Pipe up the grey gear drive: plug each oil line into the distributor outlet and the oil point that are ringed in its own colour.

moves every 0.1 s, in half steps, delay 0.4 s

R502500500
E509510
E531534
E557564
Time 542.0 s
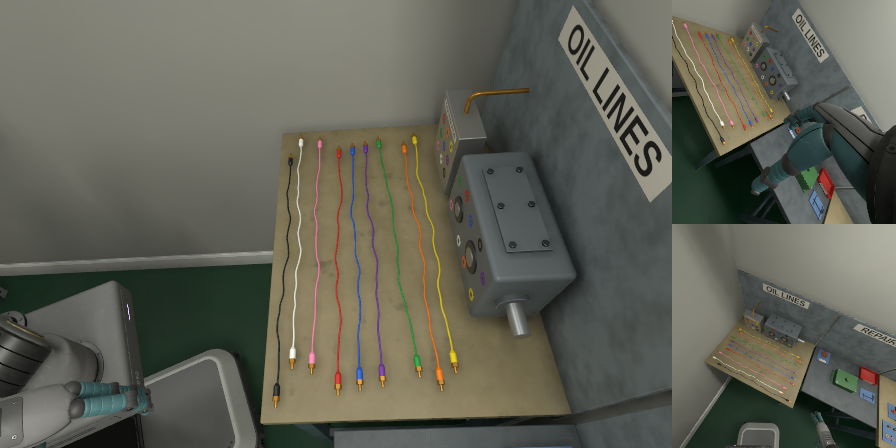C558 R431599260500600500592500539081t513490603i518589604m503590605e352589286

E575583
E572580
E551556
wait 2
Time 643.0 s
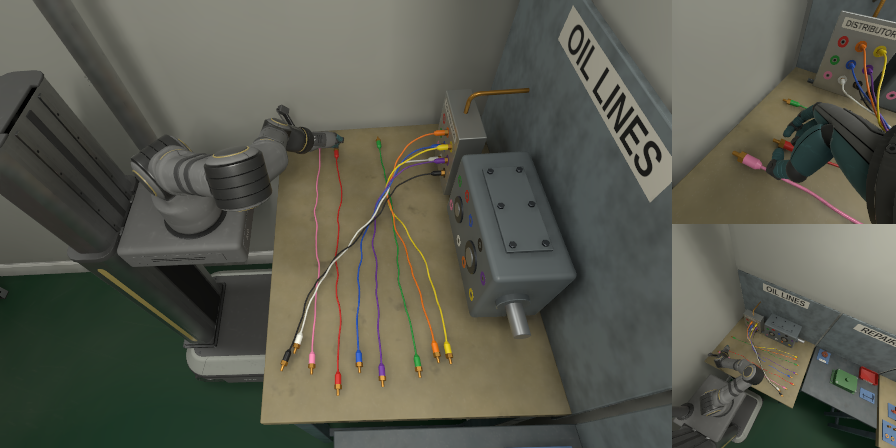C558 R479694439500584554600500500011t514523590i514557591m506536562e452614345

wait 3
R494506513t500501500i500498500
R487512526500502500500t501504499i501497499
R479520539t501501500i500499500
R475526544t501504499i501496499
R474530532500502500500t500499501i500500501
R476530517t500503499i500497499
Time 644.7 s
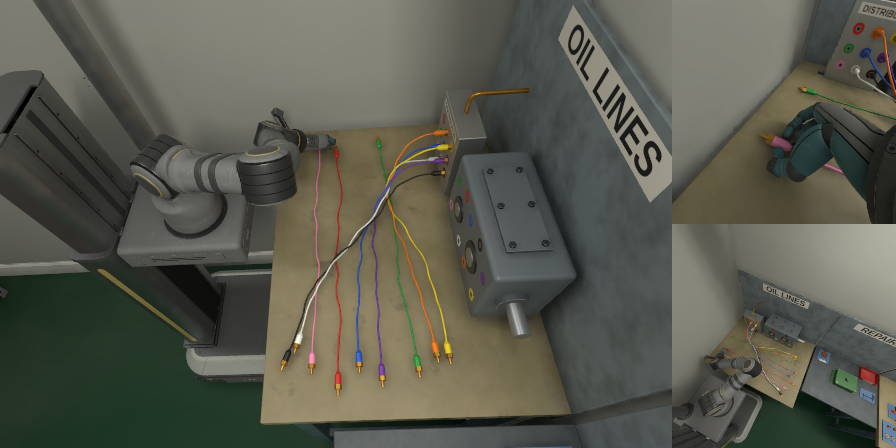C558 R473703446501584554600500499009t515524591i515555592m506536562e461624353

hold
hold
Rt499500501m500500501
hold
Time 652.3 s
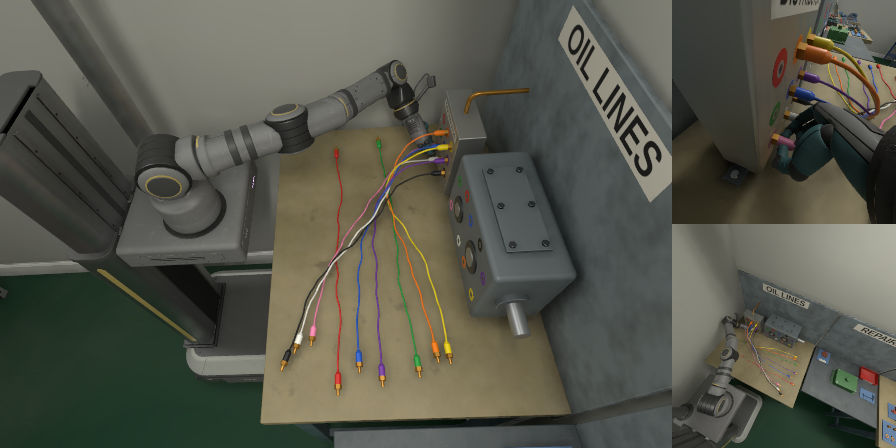C558 R550692429556583510499512401001t512530589i515549592m505538553e466640398

R473474495500496502500t500498500i500501499
R463466495500484500500t500494500i499506499m500500502
R455466494498468498500t501495501m500500505e510452410
R453470494498452498500t502497501i499504500m500498506
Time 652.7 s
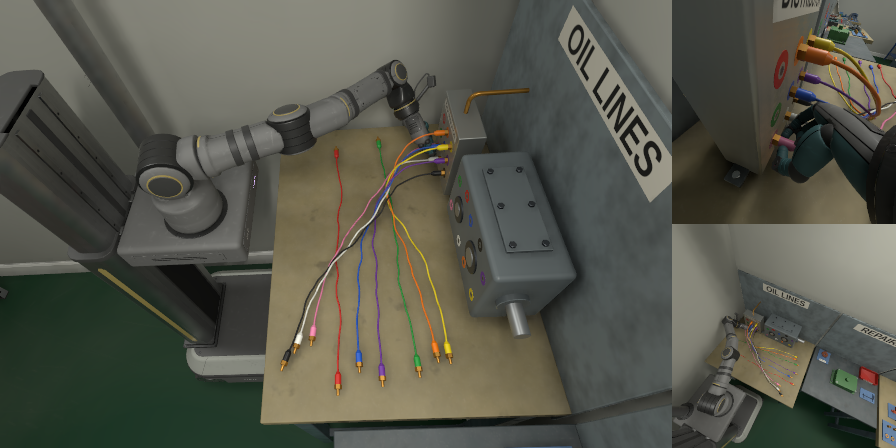C558 R550692429556582510500512401004t511528589i515551592m505538553e466640397

R451476494496440497500t502499501m500499506
R449480495496434497500t502500501m500500505
R449484499496432497500
R448486503496430497500e478462406
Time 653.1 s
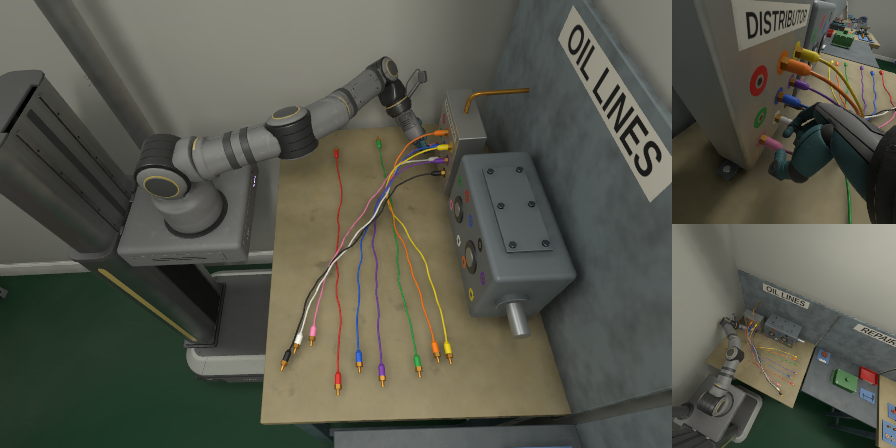C558 R544688429555582515509512401011t512523589i514556591m505537556e467634388

R450488506496430497500m500500501
R451490508496430497500i500500501
R451492512496430497500
R453496514496428497500
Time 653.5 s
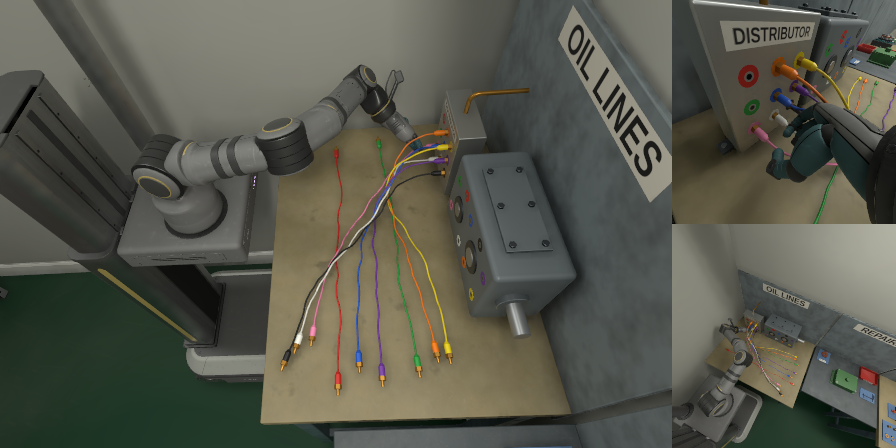C558 R537685429549582531542509410011t514523591i514556591m505537562e466626372

R454498516496428497500e469486435
R456500518496428497500i500500499e472494441
R458506518496430497500
R462516517497430496500
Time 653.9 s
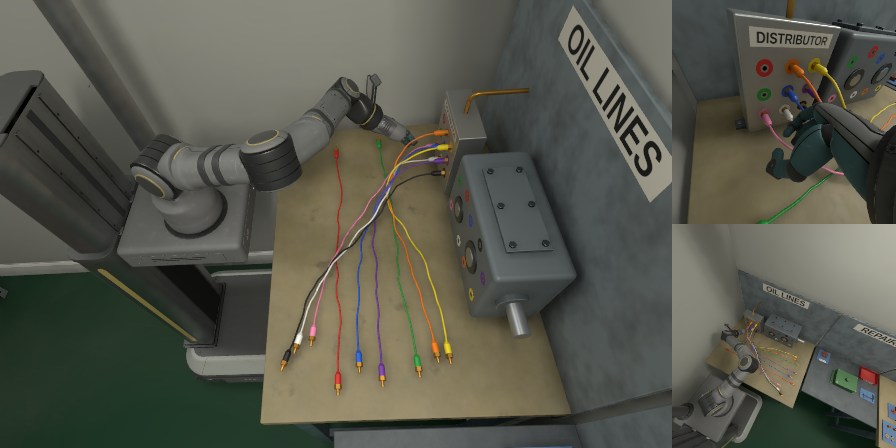C558 R529683431536582545572505431011t514523591i514557592m505537562e462621359

R466526515497430496500
R473534512497430496500e486506474
R481540509496432497500e492504485
R488542504498446498500
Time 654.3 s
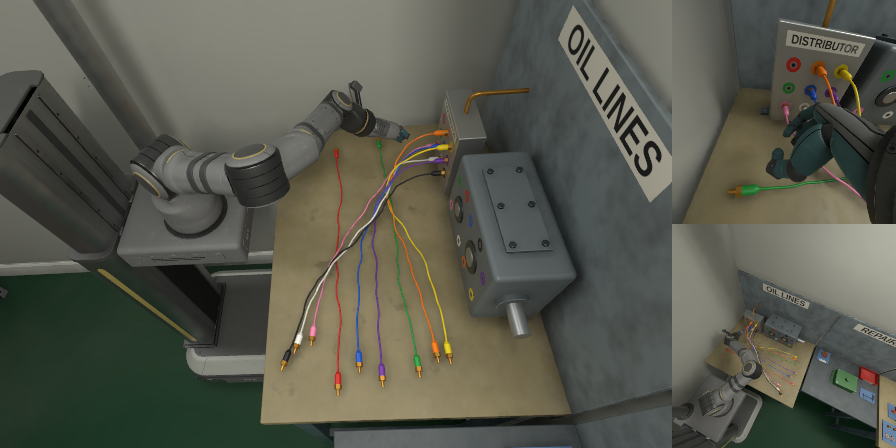C558 R521684435517583554594502467011t514523591i514557591m505537562e457619348

R494540503498462498500
R498530500
hold
hold
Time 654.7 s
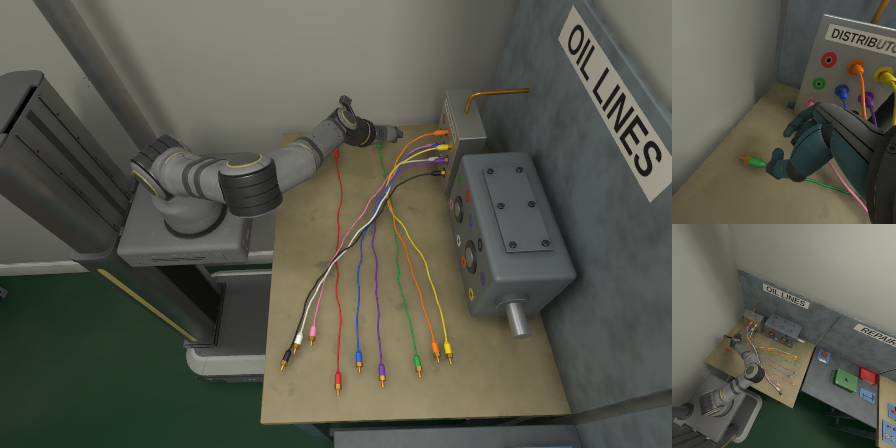C558 R517689436501584555600500499011t514523591i514557591m505537562e456620345

hold
hold
R497504510500502500500t500501500i500498500
R495512521500504500500t500503499i500497499
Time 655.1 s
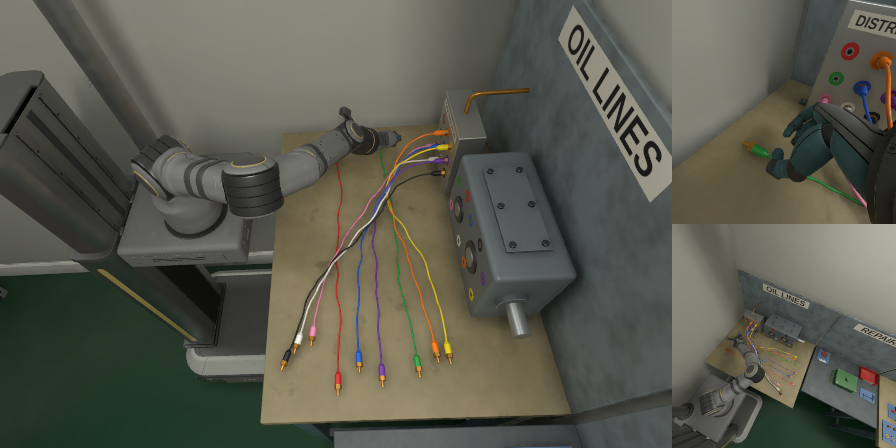C558 R516694436494584554599500511011t514523591i514557591m505537562e456621346

R492522533502506500500t500501500i500498500
R493528537502508500500t500504499i500497499m500500499
R494532531500508500500t500499500i500500501m500500501
R495532523500506500500t500499500m500500501
R498530512m500500501
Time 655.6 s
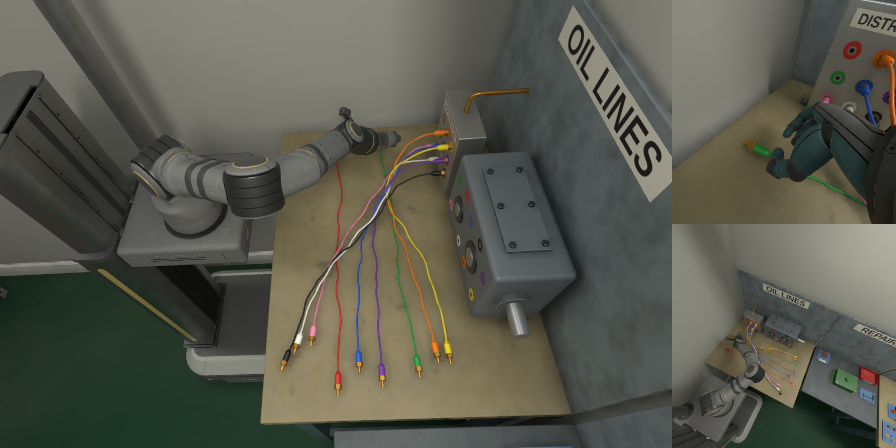C558 R516695438495584554599500510009t514524590i515555591m505537562e458624347

R499526504e506530499
R500522500
R500518500
R500512500
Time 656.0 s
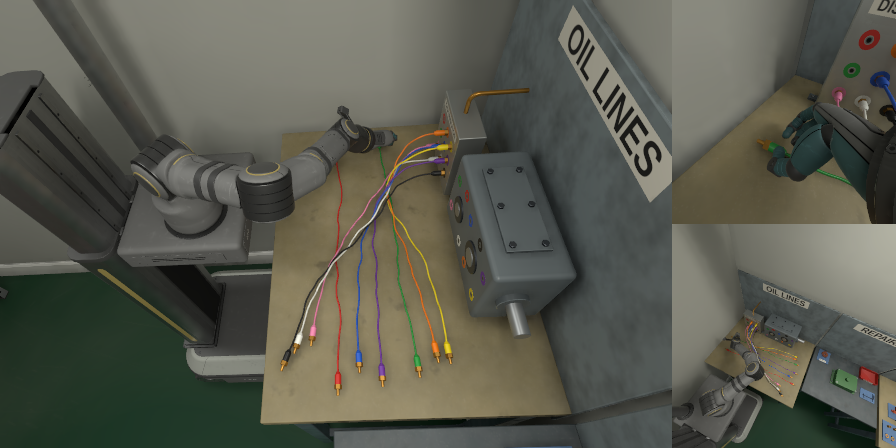C558 R515700443497584554600500506009t514524590i515555592m505536563e460630349

hold
hold
hold
Rt500502501i500497500
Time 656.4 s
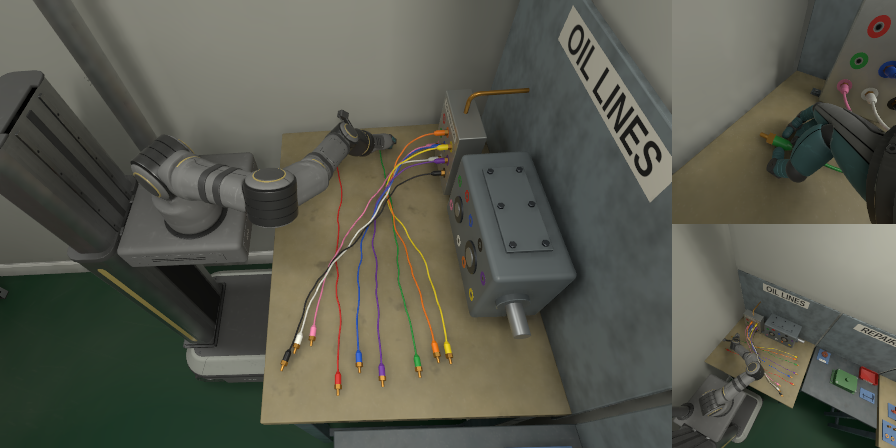C558 R515703443497584554600500506009t514524590i515555592m505536563e461633348

Rt500504500i500495500
hold
Ri501495500
Rt500502500i501495500
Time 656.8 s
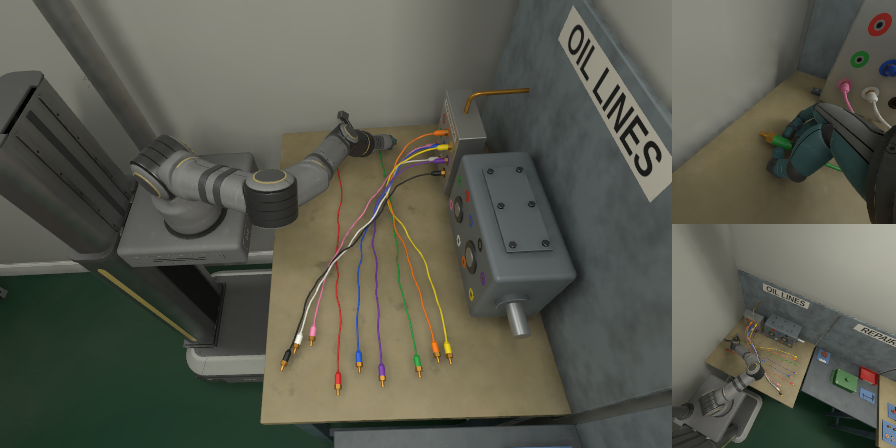C558 R515703443497584555600499506009t515524590i515555592m505536563e461633348

Rt499498500i500500501
Rt500503499i501496498m500500499
Rt500507497i501492496m500500497
R500500500t501510496i502490495
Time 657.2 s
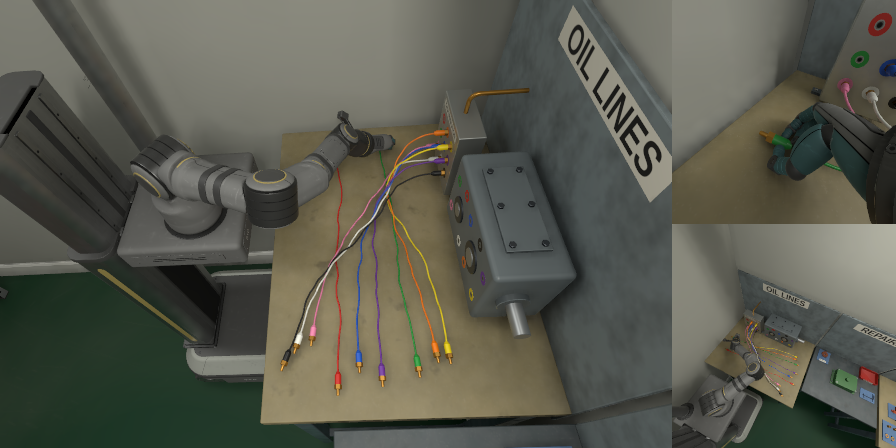C558 R515703443497584555600499506004t515527590i515550592m505536563e461633348

R502486498500502500500t500510496m500500497
R502470498500508502500i501491495m500500497
R502452498502524502500t501509497i499492496
R501442496503542504500t501505498i499495498m500500497e498482502
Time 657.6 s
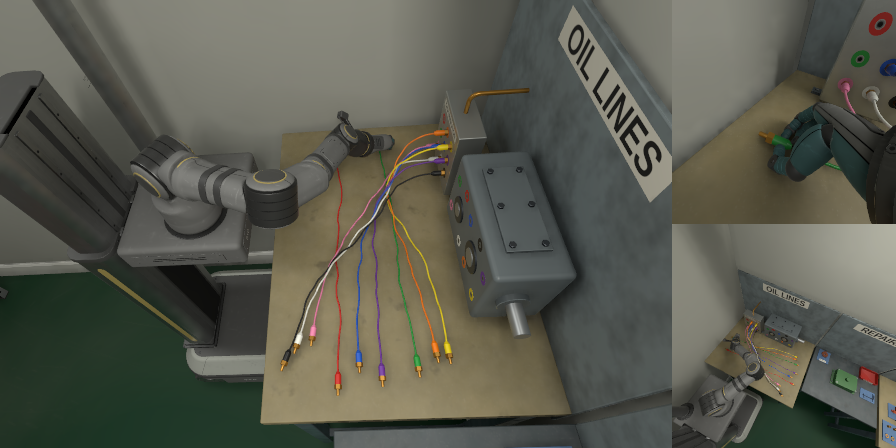C558 R515703443497584555600499506002t515527589i516548591m505537561e461633348

R503438494503558506500t501504498i500496498e504486514
R505436491503564506500m500500497e507484521
R507436489503568506500t501505498e510480531
R508436487503568506500t501507497i501494497m500500498
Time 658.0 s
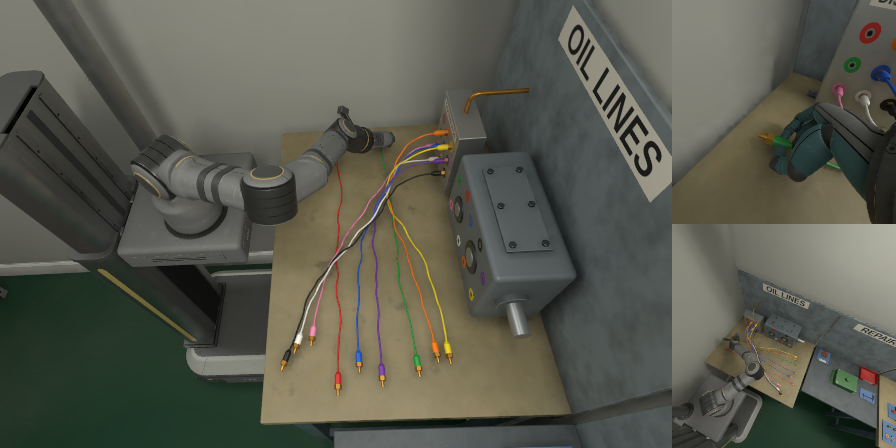C558 R515699443500584555600500500002t514528590i516548591m505537558e461631349

R512438484503568506500t501508497i501493496m500501498
R516440482503568506500i502492496
R519444479503568506500t501509496i502491495
R523446475503568506500i502492496e510484549
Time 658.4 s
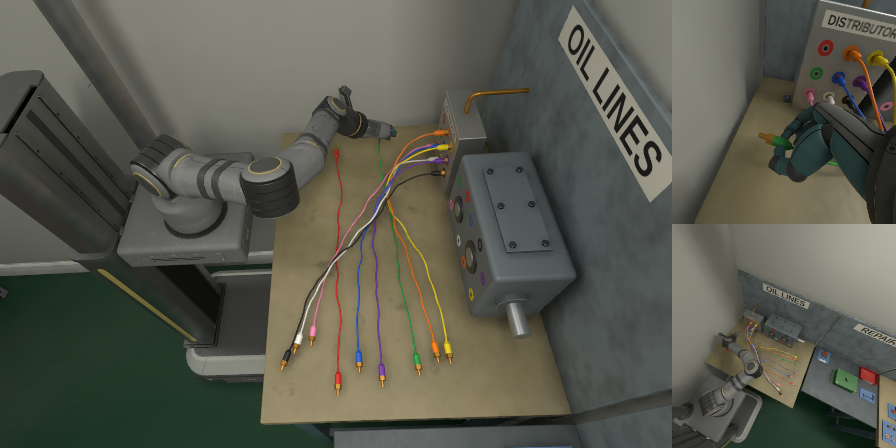C558 R516690442516583554594504467003t514527590i515548591m505537554e461628351

R527452472503568506500i501492495e512496549
R532460468503568506500t501508497i500493496e513500551
R538476465503568506500t501505498i499496498
R542492464503570506500t501504498
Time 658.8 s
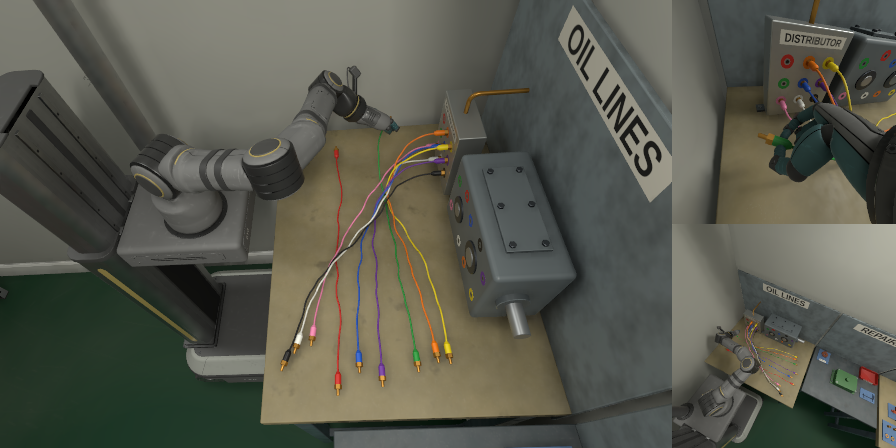C558 R520680438533583545573508432002t514528590i517547591m505538553e463624359

R546506468503570506500
R551516475503568506500
R554522483503568506500
R555526489503564504500t501505498i501495497
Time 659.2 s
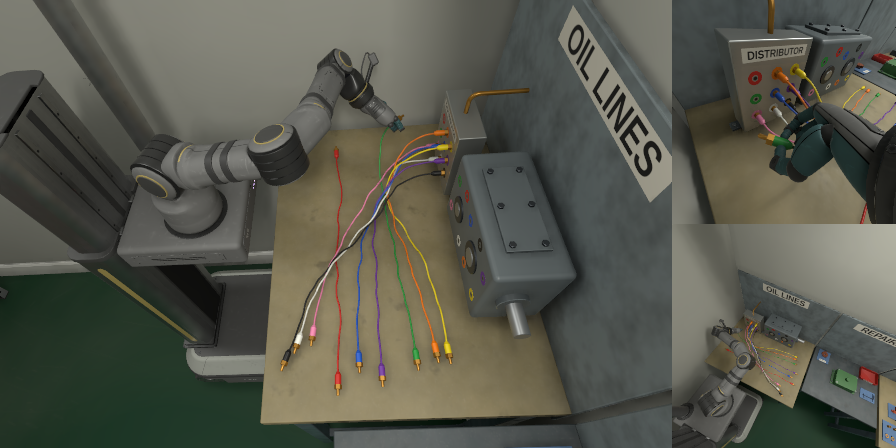C558 R526675433545583533544511411003t513527590i516548591m505538553e465624367

R550524494503550504500t501506498i501494497
R542522495t501507497i501493496
R528514496500514500500t501508497i501492496
R516508496t502509496i502491495
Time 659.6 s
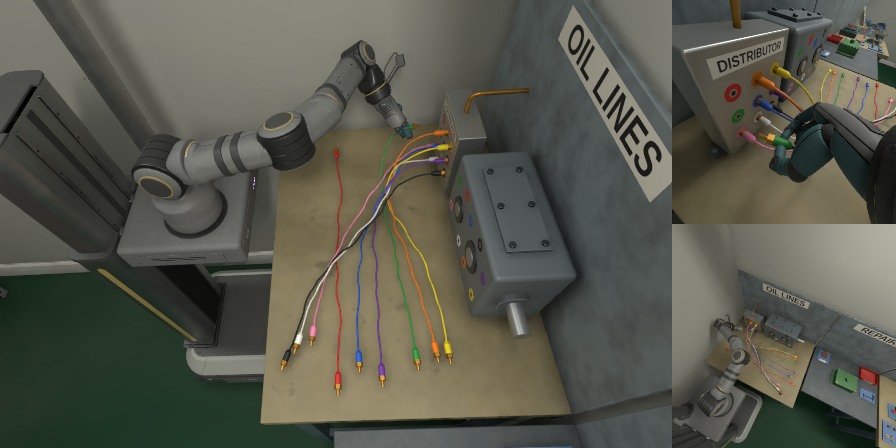C558 R533677430550584518513513402003t514527590i516548591m505538553e467627376

Rt501506498i501494497
Rt501504499i501496498
hold
hold
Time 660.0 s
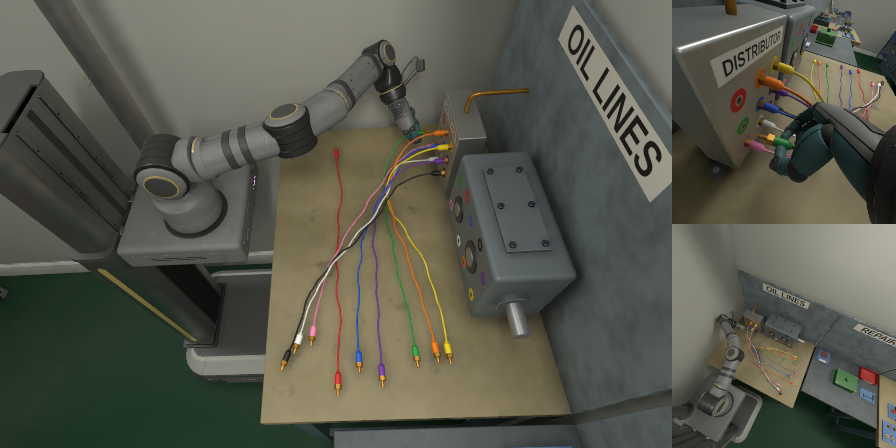C558 R539681429551585510496514401003t513527590i515547591m505538553e467632387

R512498496517510506500t501505498
R524498495530520510500
R529498494530520510500
R526500497
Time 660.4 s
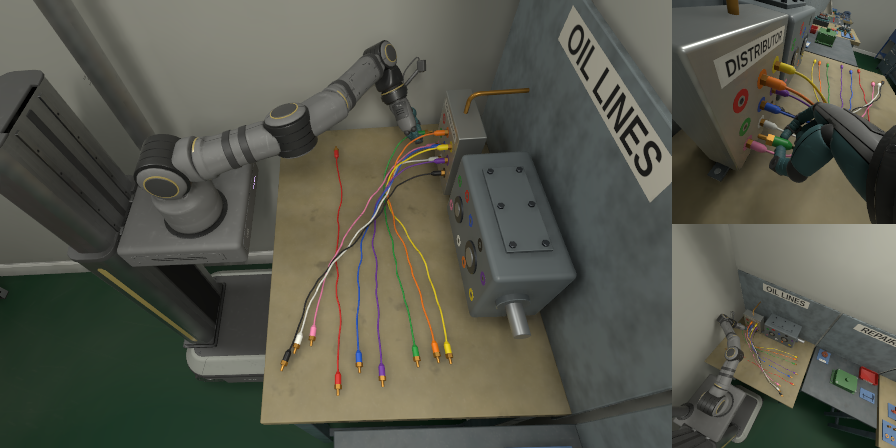C558 R540681429552585510496514401003t513527590i516547591m505538553e467632388

R520498497t501506498i500495497
R516498500t501505498i500496498
R514498498
R512498498
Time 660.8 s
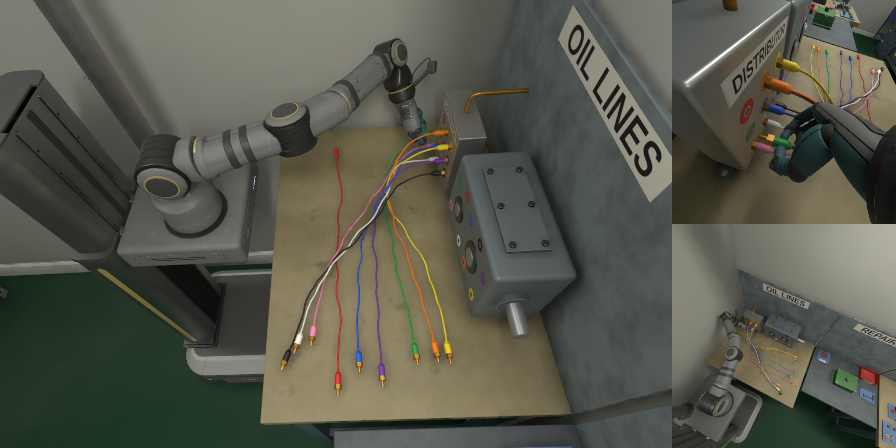C558 R543681429549586516487525404003t513527590i516548591m505538553e467633390

hold
hold
Ri501495497
Rt501506498i501494497
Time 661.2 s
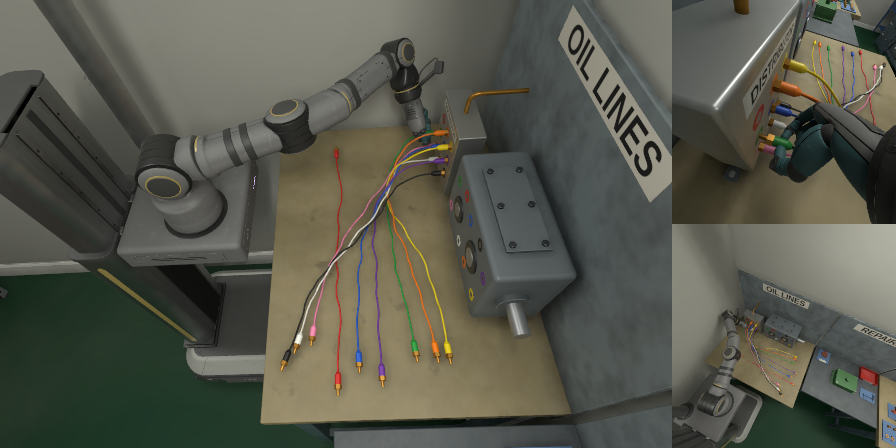C558 R546681429549586517485527405003t513527590i515548591m505538553e466635393

Rt501507497i501493496
Rt502508497i502492496
Rt502511495i502489494
R506500499501494494500t503517491i503485489
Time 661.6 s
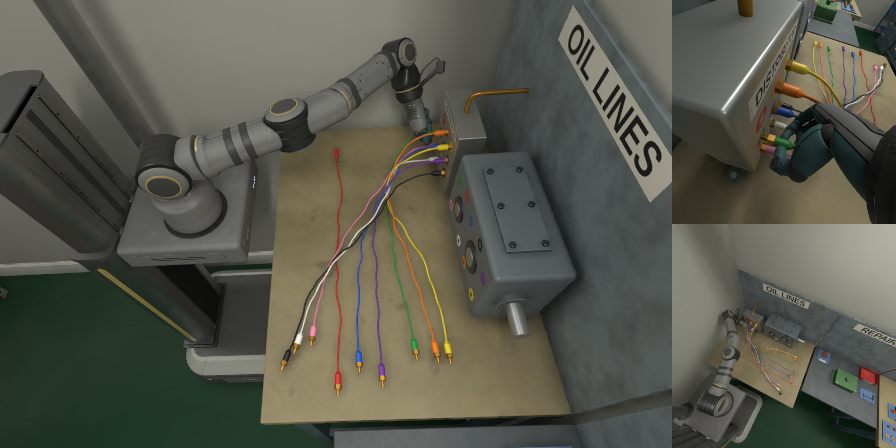C558 R546681429549586517486527405003t513527590i515548591m505538553e466635394

R510500499500486488500t503517491i502484489
R514500500500482484500t504518490i502483488
R516500500500482484500
R518498502500486488500
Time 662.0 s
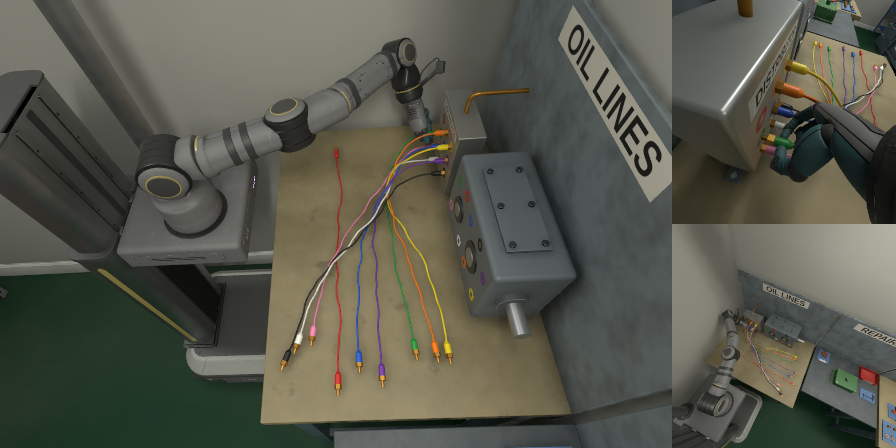C558 R546681429549586517486527405002t513528590i517547591m505538553e466635394

R522498501501490492500
R524498501
R526500501
R522500501502496498500
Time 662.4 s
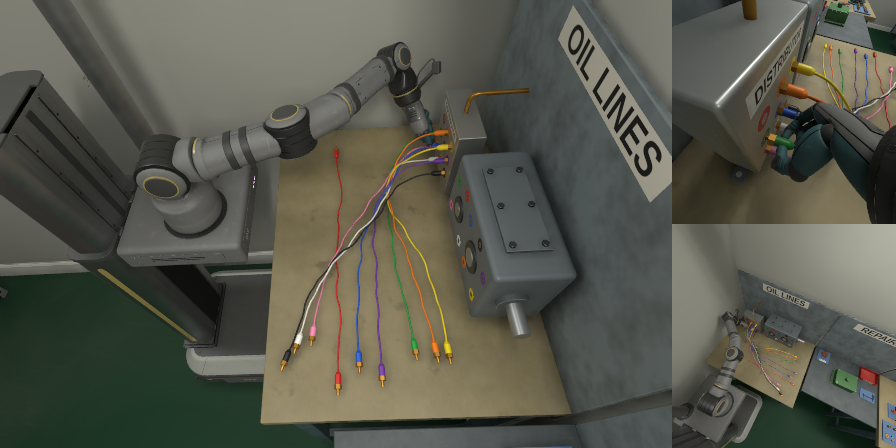C558 R548681429554582521495527404001t512529589i515548591m505538553e467634389

hold
hold
hold
hold
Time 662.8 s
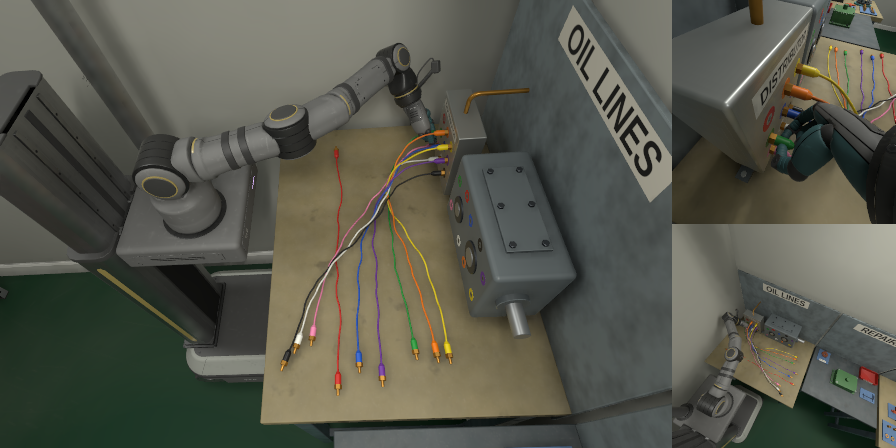C558 R549680429555581522498527404001t513530589i515549592m505538553e467634389

R512500498t503508496i502489494
R506500497t501500500i500499500
R502500498t500499500i500501500
R496498497t500498500i500501500
R483488494t500498500i500501499e504496471
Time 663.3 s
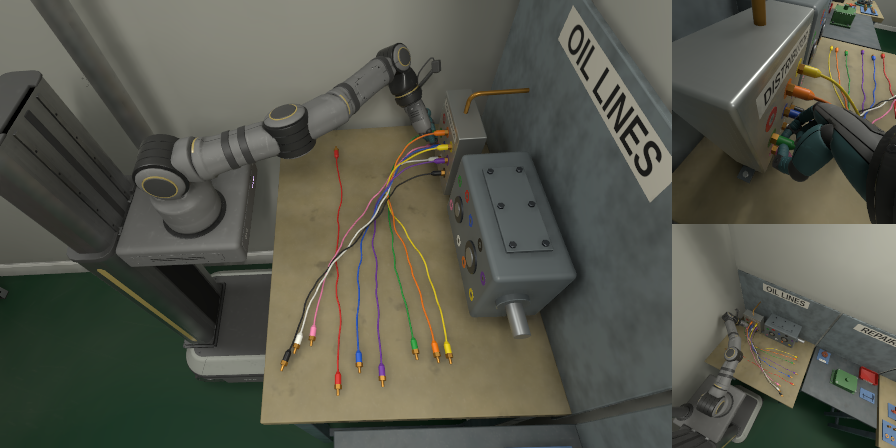C558 R549680429555580522498527404000t511531589i515550592m505538553e467634389

R472474489500496500500t500497500i500502499e502486457
R454462488500484498500t501494501i499506498m500499503
R436458490497468496500t502495501i500505499m500499506
R420468490493452493500m500498506
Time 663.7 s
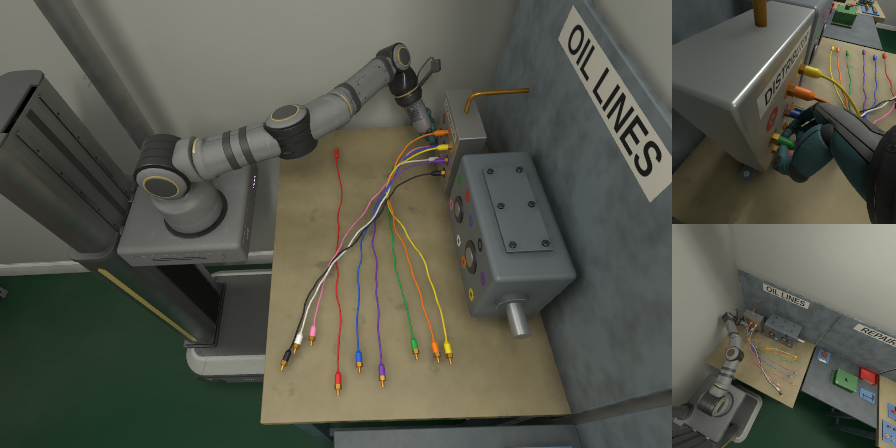C558 R549680430556580522499528404003t511529589i515552593m505538553e467633388

R410480492491440493500t502498501i500502500m500500505
R404492494491434491500m500500504
R405502496491432491500m500501503
R403510497491430491500i499500500e465482404
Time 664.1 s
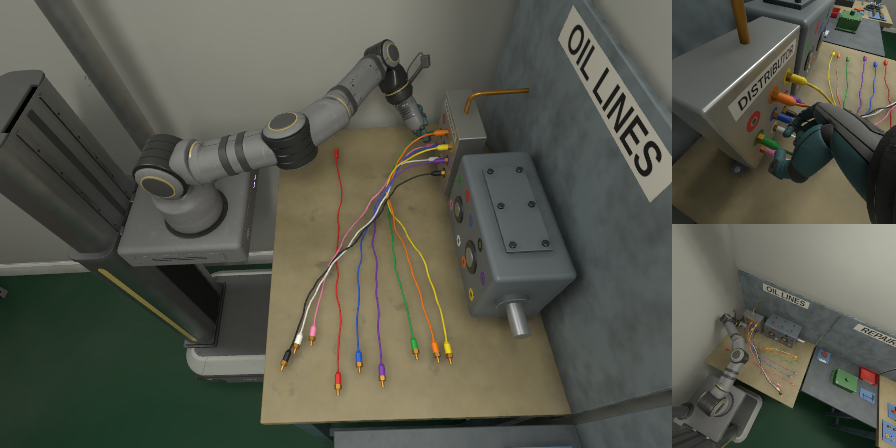C558 R543675429554579527509527404010t513524590i514556591m505536557e468630379

R403514499489430491500i500499500
R405516498489430493500
R405518500489430491500i500499500
R407522500491430493500e452492424
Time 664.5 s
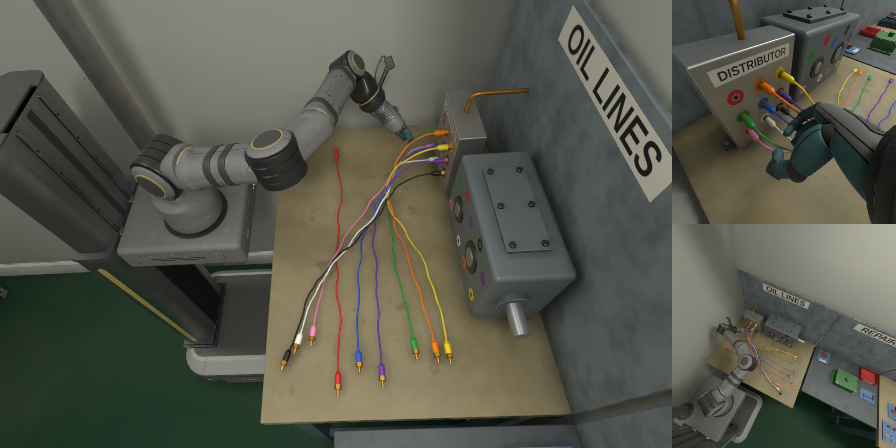C558 R528674428547578540541521411012t514522590i514558591m505536562e464624362

R407524500491430491500e452502428
R409526500491430491500
R411530500491430491500
R415536501491430491500
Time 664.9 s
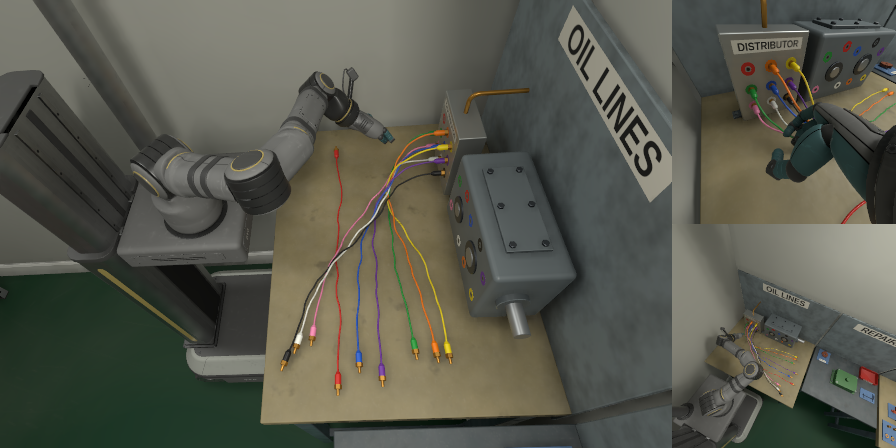C558 R513676428534579551572513432012t514522591i514557591m505537562e458621348

R421544500491432491500e455508451
R432552501491434491500e462512459
R446558501491438493500e474516469
R462556501493454495500
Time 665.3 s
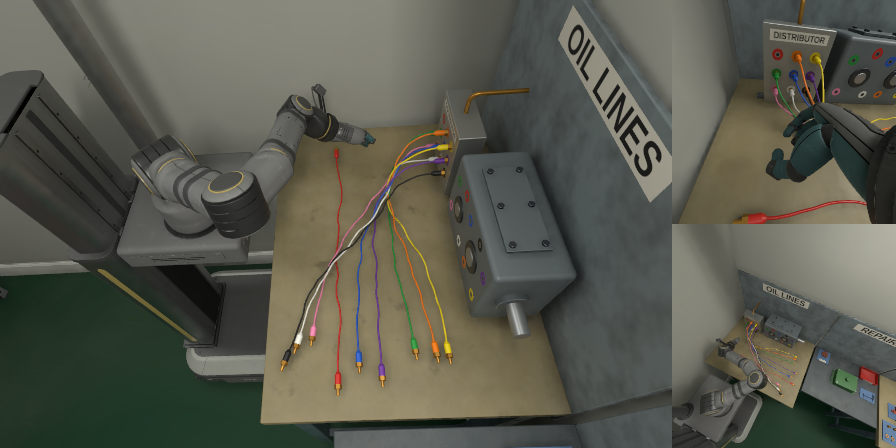C558 R499681429518581556592506462012t514522591i514557591m505537562e450621337

R476548499496470497500
R488532500
R494518499500494500500
hold
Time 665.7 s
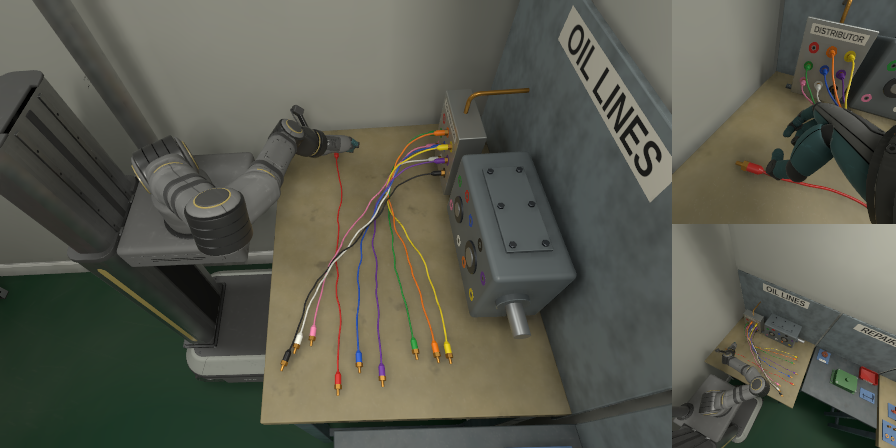C558 R488689429502583555600500496012t514522591i514557591m505537562e444622331

hold
hold
hold
R499506510t500502500i500498500
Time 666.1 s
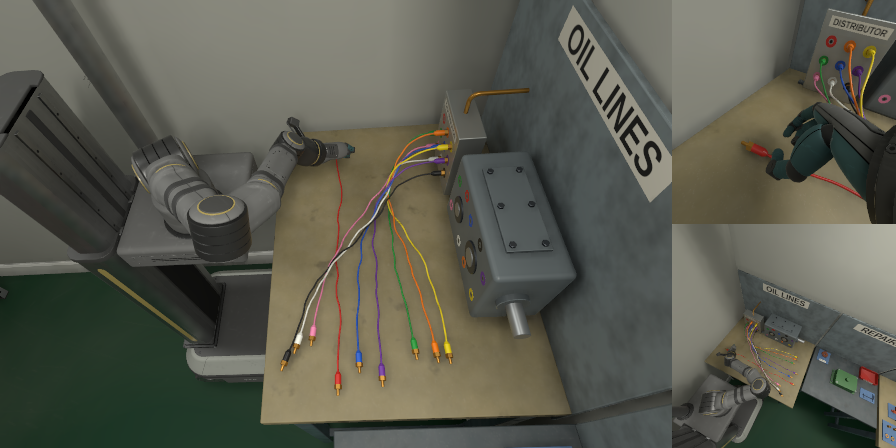C558 R486694429498584554600499505012t514522591i514557591m505537562e444625329

R499512522t501507498i501494498m500500499
R498522534500502502500t500502499i500498499m500500501
R499528538t501507497i501493497m500500498
R498532533t500498501i500502501m500500501
R497532523
R498530512e518530514
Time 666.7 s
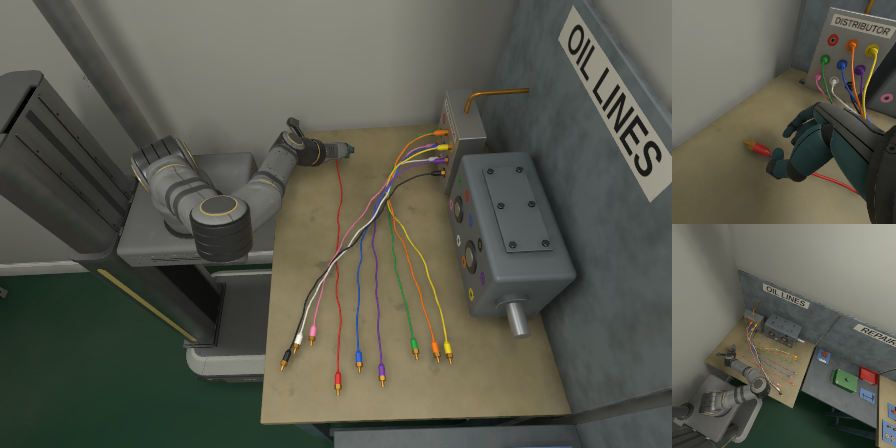C558 R485695430498584555600499505009t514524590i515555591m505537562e445626330

R499526506e511526509
R500522502e507522505
R500518500e502520500
R500512500
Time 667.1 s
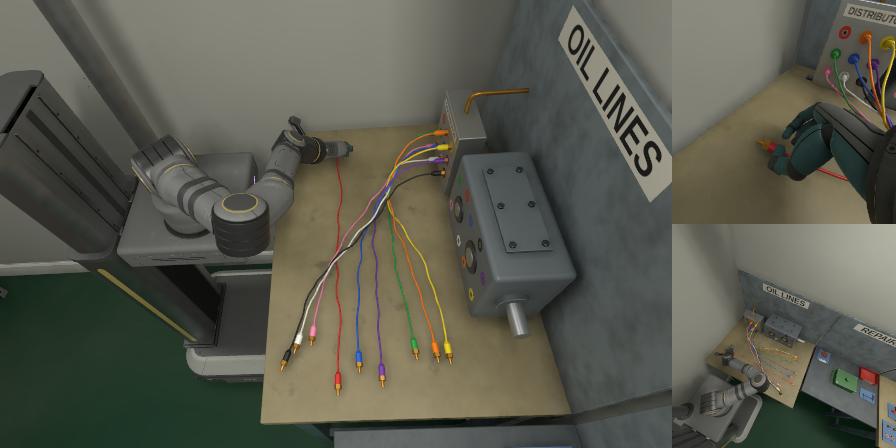C558 R485700435498584555600500504007t515525590i515554591m505537562e451632335

hold
hold
R502504500i499500501
Rt499499501
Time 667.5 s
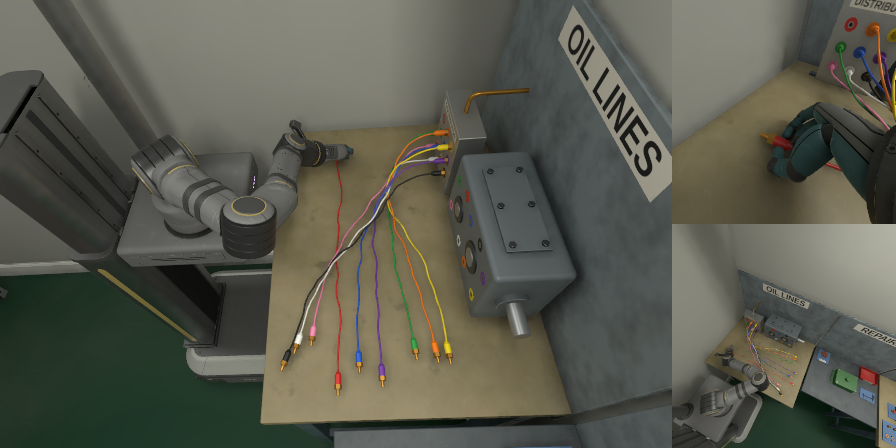C558 R485703436498584555600500504009t515524590i515555591m505537562e452635335

hold
hold
hold
hold
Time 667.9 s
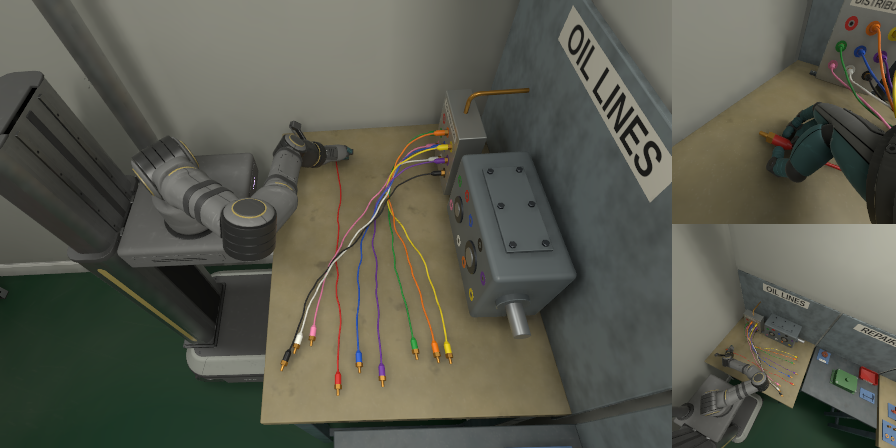C558 R485703436498584555600500504009t515524590i515555591m505537562e452635335

Rt500505501i501495501
Rt500505500
hold
Ri500495500
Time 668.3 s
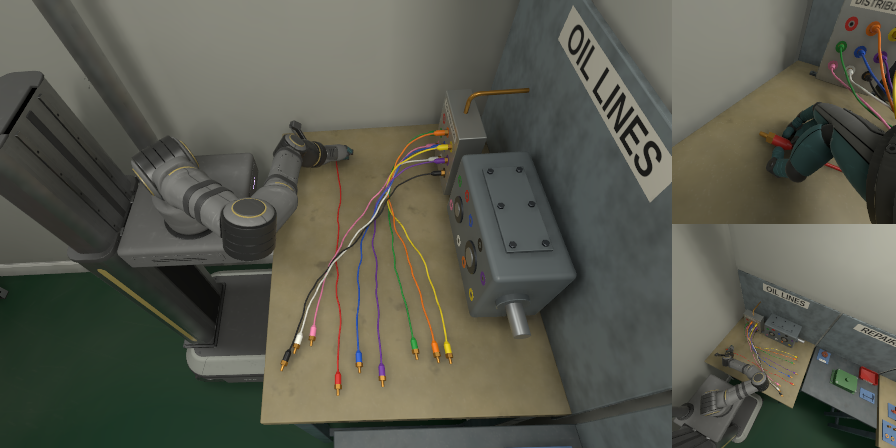C558 R485703436498584555600500504009t515524590i515554591m505537562e452635335

Rt499499499i500498499
Rt500503498i501494497m500500498
Rt500508496i501491495m500500497
Rt500509496i501491495
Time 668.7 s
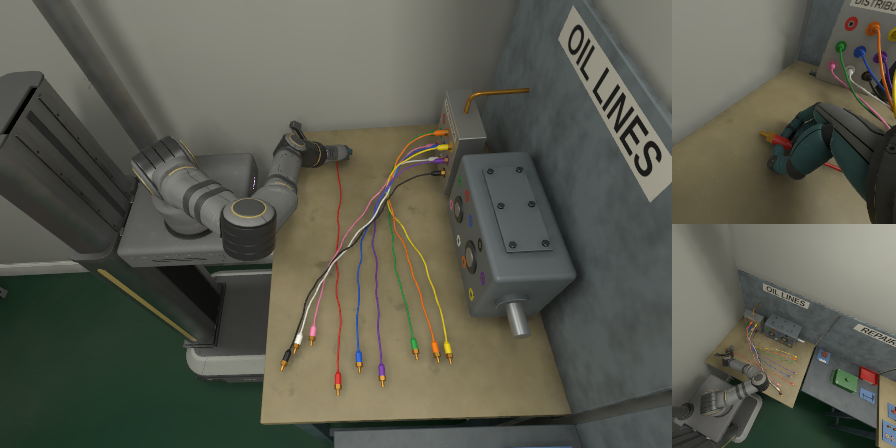C558 R485703436498584555600500504004t516527591i516551592m505537562e452635335

R500492498t500510496i501491496m500500497
R502476498500504502500
R506450497500516502500m500500497
R512428498501534504500t501506497i501494497e506470511
